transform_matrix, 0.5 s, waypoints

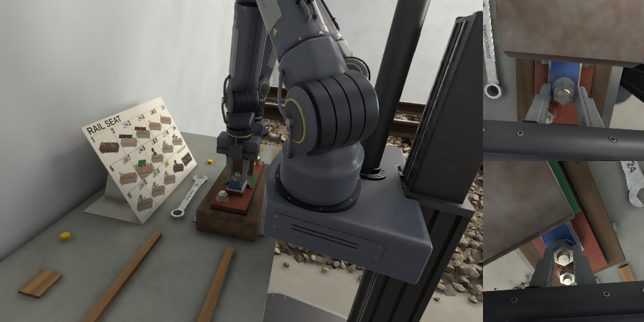R 320 -179 142, 1 0 -100, 97 -23 1, 23. L 291 -17 142, 2 -10 -100, -98 -17 0, 32. Base. Camera 28 649 514, 32 -85 -42, -92 -39 8
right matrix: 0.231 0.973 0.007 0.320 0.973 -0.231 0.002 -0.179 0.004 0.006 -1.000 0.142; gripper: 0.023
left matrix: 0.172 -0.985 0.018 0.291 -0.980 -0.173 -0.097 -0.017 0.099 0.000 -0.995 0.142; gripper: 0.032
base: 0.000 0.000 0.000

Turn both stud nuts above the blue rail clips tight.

right matrix: -0.082 0.997 0.004 0.320 0.997 0.082 0.005 -0.180 0.005 0.004 -1.000 0.142; gripper: 0.038
left matrix: 0.174 -0.985 0.002 0.292 -0.985 -0.174 -0.001 -0.018 0.001 -0.002 -1.000 0.142
